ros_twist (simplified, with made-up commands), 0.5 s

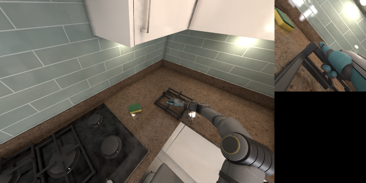R 517 355 39, 3 47 -88, -2 88 47, 0, tips 54 82 66, 19 43 66, 4 43 65. Base. Head 45 43. Camera 0 219 618, 52 52 -68, 71 -71 0

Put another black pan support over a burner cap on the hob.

twist: {linear: {x: 0.005, y: 0.000, z: 0.104}, angular: {x: 0.00, y: -0.17, z: 0.00}}
gripper: {position: 0.000}
thumb: {thumb_x: 0.000, thumb_y: 0.000, thumb_z: 0.000}
index: {index_x: 0.000, index_y: -0.002, index_z: 0.002}
middle: {middle_x: 0.000, middle_y: -0.002, middle_z: -0.001}
cmd_vel: {linear: {x: 0.000, y: 0.000}, angular: {z: 0.000}}
head: {pan: 0.00, tilt: 0.00}
